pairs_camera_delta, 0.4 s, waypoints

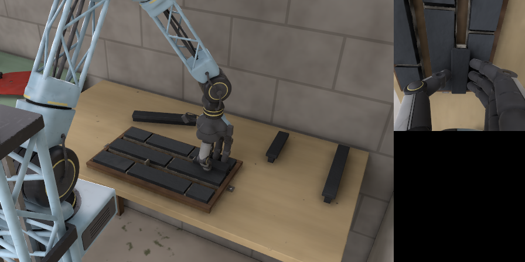R 48 94 1291, -1 82 58, 46 -51 73, 38, tips 0 -30 175, 30 31 178, 0 31 178, -30 32 178. Base. Camera 836, 2 -84 -54

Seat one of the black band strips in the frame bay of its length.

position x=+0 y=-1 z=+0 rotation rx=+0.1 ry=+0.0 rz=+0.0 grip=+31 thumb thumb_x=+0 thumb_y=-21 thumb_z=+1 index index_x=+0 index_y=+11 index_z=+0 middle middle_x=+0 middle_y=+11 middle_z=+0 ring ring_x=+0 ring_y=+11 ring_z=+0 | base forward=+0 left=+0 turn_left=+0.0
